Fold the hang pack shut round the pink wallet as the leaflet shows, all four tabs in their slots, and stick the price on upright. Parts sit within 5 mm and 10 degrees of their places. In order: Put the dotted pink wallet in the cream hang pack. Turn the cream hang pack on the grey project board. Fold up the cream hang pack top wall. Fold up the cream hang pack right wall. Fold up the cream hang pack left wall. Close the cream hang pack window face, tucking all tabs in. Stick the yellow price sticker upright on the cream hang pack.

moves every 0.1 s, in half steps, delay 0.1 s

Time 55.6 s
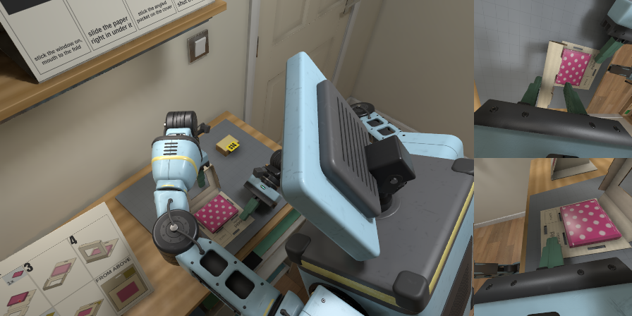C550 R509742392442551436426500567000e607704468 L475717409514598488571482432044e472672339

L541486460487500489486e488488479
L537494464488500488500e489488481
L528498472490500487475e493486488
L518508483491500489500e497496495
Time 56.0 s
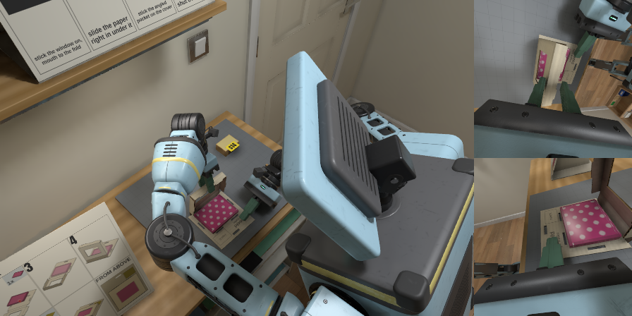C550 R509742392442551436426500567000e607704468 L483715402520596481569472433024e470670336

L507510491493500492500
L501510497495500496500
hold
hold
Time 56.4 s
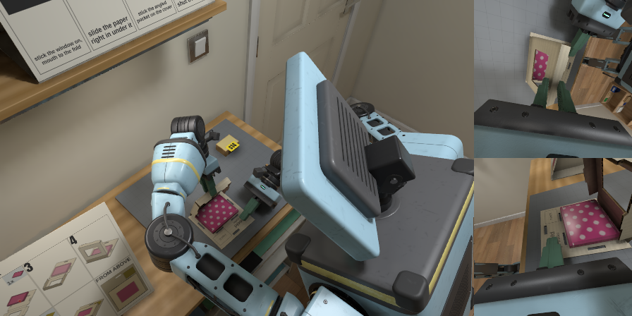C550 R509742392442551436426500567000e607705468 L484716400525594477568466435018e470670336

L498500501499500498493
hold
hold
hold
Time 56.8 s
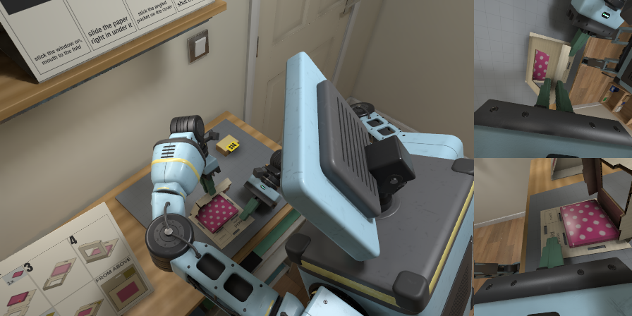C550 R509742392442551436426500567000e607705468 L484716400525594477568466435012e470670336

L500504500501500502500
L508510493505500504500
L514518487508500509500
L516526484513500514500
L516530484517500518500
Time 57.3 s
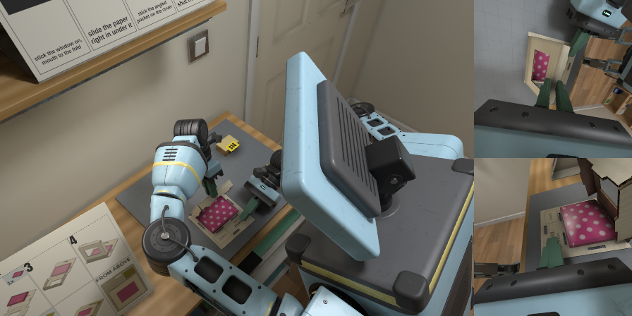C550 R509742392442551437426499567000e607705468 L486718398522595479569470434012e468670333

L516538484519500521500
L516544484518500519500
L515546486515500514500
L514542487513500511500
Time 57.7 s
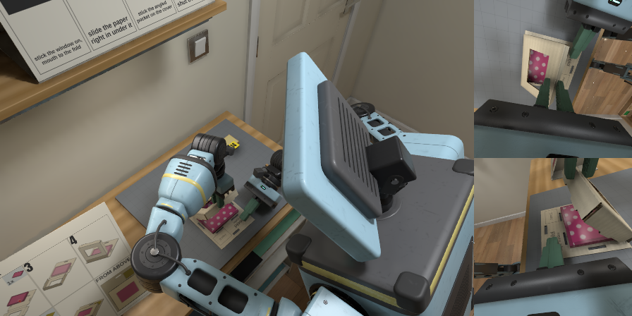C550 R509742392442551437426499567000e607705468 L491724394508599492572489431013e464672325

L511538491510500508500e493508483
L509534492508500509500
L506526494512500512500
L504522495512500512500
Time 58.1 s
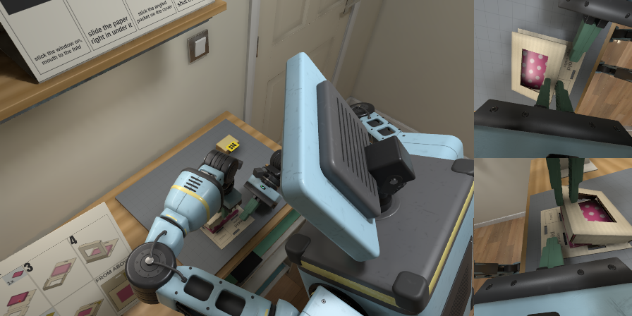C550 R509742392442551436426500567000e607705468 L494732391499600501572501431012e462674320

hold
hold
hold
L498502501
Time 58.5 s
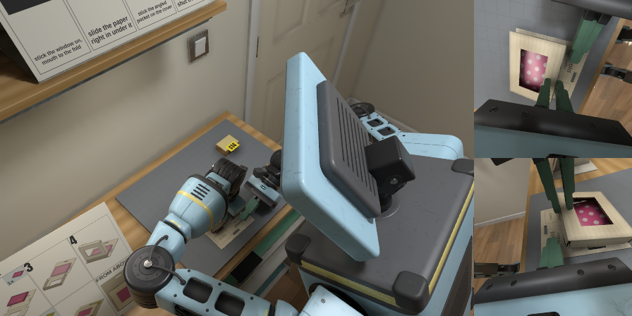C550 R509742392442551436426500567000e607705468 L494734391495600505572507431012e462675320

L498508501505500504500
L498514501510500508500
L500514500511500510500
L500510500507500508500
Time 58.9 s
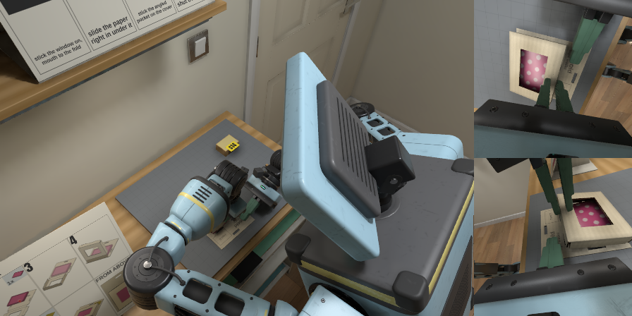C550 R509742392442551436426500567000e607705468 L494736390491599509571513431012e461675319

L500506500505500504500
hold
hold
hold
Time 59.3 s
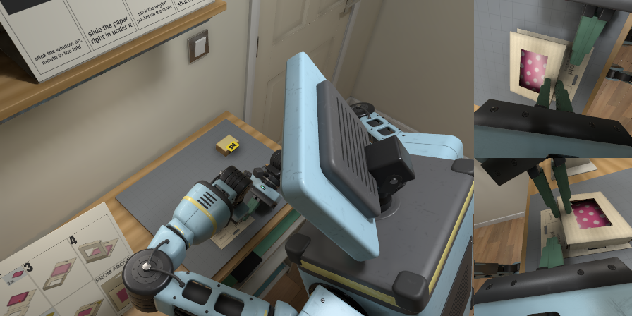C550 R509742392442551436426500567000e607705468 L495736390488598512571518432012e461676318

L498506501502500503500
L498508501506500506500
L498510501507500508500
L498510501507500508500
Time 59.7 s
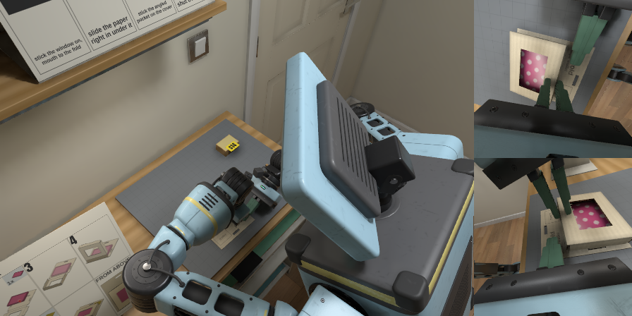C550 R509742392442551436426500567000e607705468 L495737390485598515570521432012e461676318

L499512503509500507500
L499512503509500507500
L498510501
L498508501501500502500
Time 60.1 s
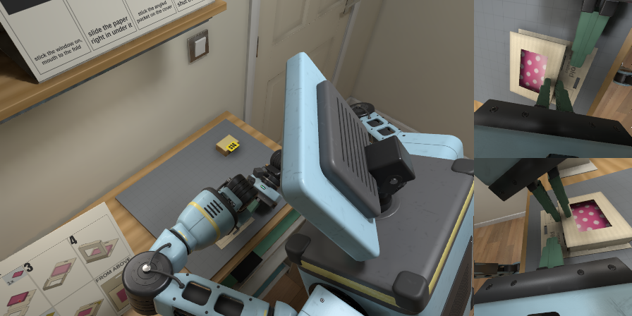C550 R509742392442551437426499567000e607705468 L495739390479596520569529434012e461677317

hold
hold
R504508502 L498488501
R505492504 L498470501500500500500
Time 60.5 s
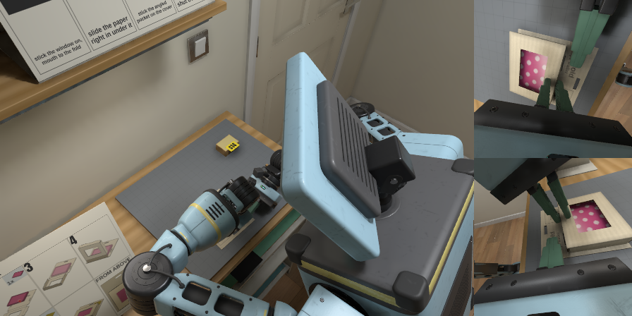C550 R509742392442551437426499567000e607705468 L495740390479596521569530434012e461677317

R502476503 L498454501
R497460506 L498448497500494500500e501464497
R492444537 L484452481500468500500e498468492
R483432570504494500500 L469464467500438500488e498474489
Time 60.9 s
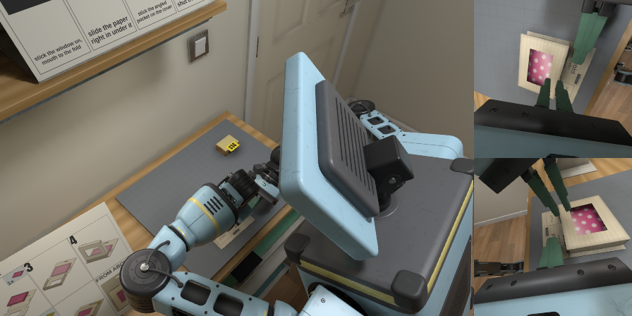C550 R509736393443553437426500567000e607700470 L494729390478595520572530437011e461670316

R485452574519476493500 L469482463497424499500
R491474561532456488532 L477488469500422500500
R497496558538446482500 L486504471497422499500
R495496563538444482500 L489504477498422501500
